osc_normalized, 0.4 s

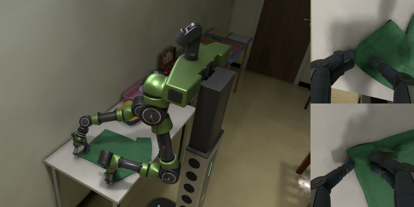R 598 166 18, -1 -7 -100, -14 -99 8, 29, tips 0 -23 145, 12 22 147, -12 23 147. L 311 230 18, -3 2 -100, 21 -98 -2, 27, tips 0 23 145, 12 -21 147, -12 -22 147. Base. Camera -393 1144 1328, 38 -74 -55, -86 -50 8

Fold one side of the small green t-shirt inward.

[0.000, 0.002, 0.004, 0.000, 0.000, 0.000, 0.67, 0.000, 0.031, 0.002, 0.000, -0.033, -0.001, 0.000, -0.030, 0.002, 0.003, 0.003, -0.006, 0.000, 0.000, 0.000, 0.70, 0.000, -0.031, -0.002, 0.000, 0.030, 0.003, 0.000, 0.030, 0.003, 0.000, 0.000, 0.000]
